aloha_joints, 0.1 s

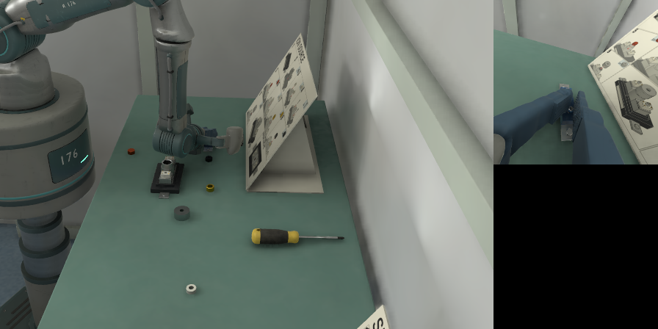R joints -9 62 121 95 66 -8, 404 288 853, -8 91 -40, 99 12 7, 8. Torso joints 246. Camera 1051 -894 1601, -35 77 -53, 90 43 3
[-0.157, 1.074, 2.115, 1.659, 1.158, -0.131, 0.08, 0.246]

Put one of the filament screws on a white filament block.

[-0.157, 1.074, 2.115, 1.659, 1.158, -0.130, 0.00, 0.246]
